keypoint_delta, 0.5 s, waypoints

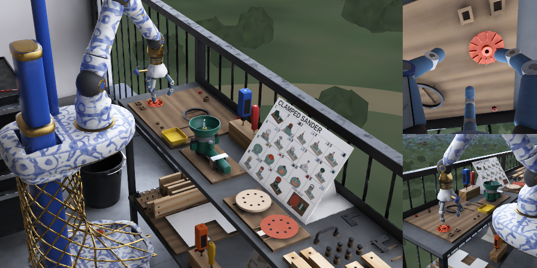R -192 1221 2459, 1 100 -1, 28 1 96, 83, tips 0 -50 147, 42 25 147, -43 25 147. Base. Camera 1298, 0 50 86, 100 0 0

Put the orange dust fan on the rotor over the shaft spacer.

R483513532499500497501499506t500500500i500500500m500500500 B500500500
